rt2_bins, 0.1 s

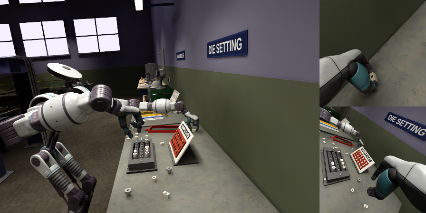R 775 -505 1183, 12 16 -98, 57 79 20, 16, tips 21 33 153, 23 84 155, 9 54 93. L 1048 375 877, 4 -1 -100, -99 15 -4, 13, tips 21 -34 153, 23 -81 155, 9 -54 85. Base. Camera 1060 -1370 1497, -17 96 -22, 98 16 -8

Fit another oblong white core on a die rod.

0 128 128 128 128 128 128 222 128 128 128 128 128 128 128 128 128 125 124 138 128 128 124 255 128 128 128 128 128 128 128 128 128 128 128 128
